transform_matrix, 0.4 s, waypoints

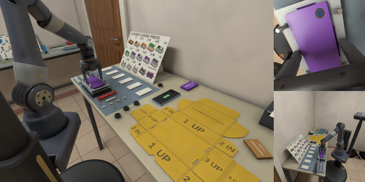R 357 -174 66, 1 0 -100, 51 -86 0, 82. Base. Camera -473 -384 445, 86 -5 -51, -10 -99 -7
matrix: 0.859 0.512 0.009 0.357 0.512 -0.859 0.003 -0.174 0.009 0.001 -1.000 0.066; gripper: 0.082
base: 0.000 0.000 0.000

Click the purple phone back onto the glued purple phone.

matrix: 0.859 0.512 0.003 0.356 0.512 -0.859 -0.001 -0.173 0.002 0.002 -1.000 0.063
